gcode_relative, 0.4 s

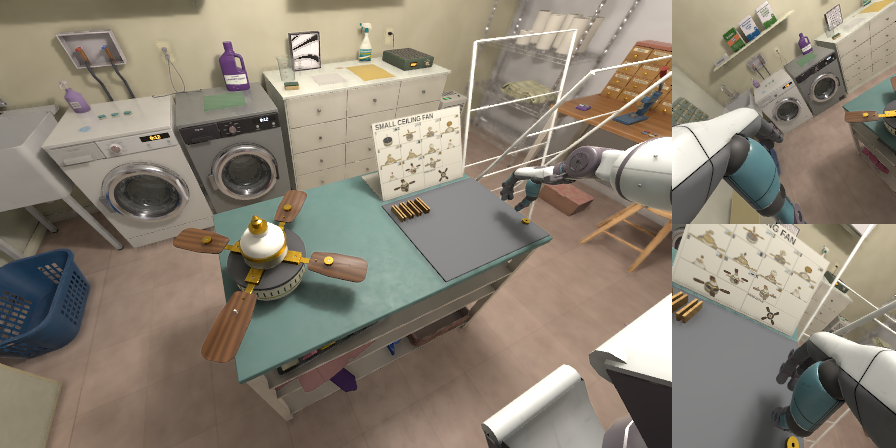R 498 -884 101, 0 0 -100, 96 -27 0, 36, tips 21 30 153, 34 86 154, 9 87 154. L 454 477 558, 0 0 -100, -100 0 0, 119, tips 21 14 152, 30 -130 154, 6 -130 154. Base. Head -25 46. Camera 150 -34 684, 63 -29 -72, -42 -91 0

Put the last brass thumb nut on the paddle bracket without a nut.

T1 G91 G1 X-41.3 Y-49.3 Z-32.4 A0.0 B0.0 C4.7 S36.2
